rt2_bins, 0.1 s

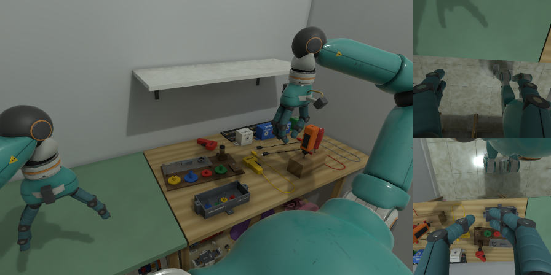R 311 -205 333, 0 0 -100, 0 100 0, 25, tips 0 -21 146, 12 21 147, -12 21 147. L 362 362 220, 0 0 -100, 0 -100 0, 126, tips 0 75 145, 12 -74 147, -12 -74 147. Base. Camera -63 257 617, 77 -42 -48, -47 -88 2

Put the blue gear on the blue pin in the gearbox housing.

0 128 128 128 128 128 128 203 128 128 128 128 128 128 128 128 128 128 128 128 128 128 128 0 128 128 128 128 128 128 128 128 128 137 133 127
